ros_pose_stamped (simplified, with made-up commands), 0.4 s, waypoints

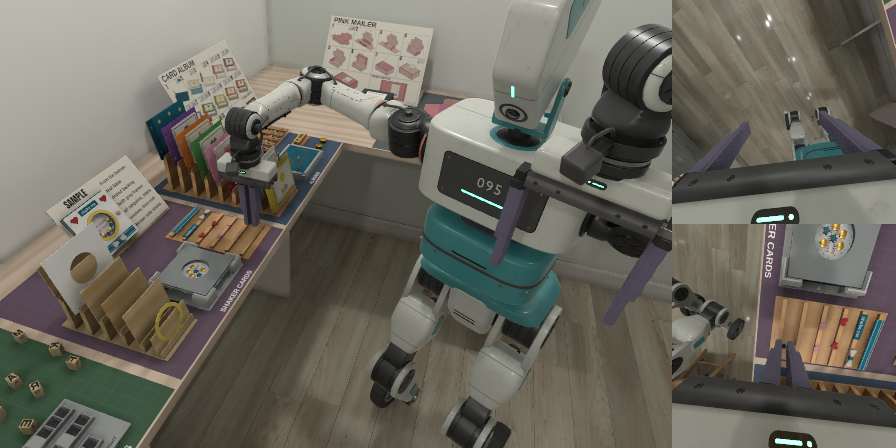R 318 -488 904, 0 0 -100, 39 -92 0, 9. L 398 187 1219, 0 0 -100, 0 -100 0, 128. Base. Camera 875 231 1603, -61 -49 -62, -65 75 4
right_pose: {position: {x: 0.3181, y: -0.4875, z: 0.9039}, orientation: {x: -0.980, y: -0.197, z: 0.001, w: 0.001}}
right_gripper: {position: 0.0093}
left_pose: {position: {x: 0.3983, y: 0.1868, z: 1.2187}, orientation: {x: 1.000, y: 0.000, z: 0.001, w: 0.000}}
left_gripper: {position: 0.1280}
base: {forward: 0.0000, left: 0.0000, turn_left: 0.000}

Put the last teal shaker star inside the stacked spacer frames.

right_pose: {position: {x: 0.4156, y: -0.4777, z: 0.9076}, orientation: {x: -0.980, y: -0.197, z: 0.001, w: 0.000}}
right_gripper: {position: 0.0078}
left_pose: {position: {x: 0.3993, y: 0.1866, z: 1.2184}, orientation: {x: 1.000, y: 0.000, z: 0.000, w: 0.000}}
